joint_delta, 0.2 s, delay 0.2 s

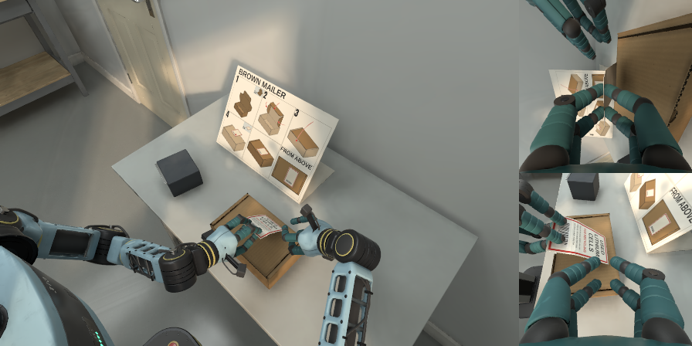R joints 57 38 -48 78 100 -75 31, 568 -108 144, 6 74 -67, 100 -9 0, 12, tips 19 -14 131, 19 14 131, -19 14 131, -19 -14 131. L joints 26 4 -62 114 -32 -90 56, 495 -30 153, 91 0 -42, -42 0 -91, 0, tips 18 3 130, 19 -6 131, -19 -6 130, -19 4 129. Torso joints 647. Base. Camera 259 -343 852, 42 47 -77, 71 -71 -5

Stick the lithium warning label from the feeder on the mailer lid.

R500500500500500500500501t500500500i500500500m500500500r500500500 L501490497491499501501500t500472479i500542462m500540464r500463466 B500500500
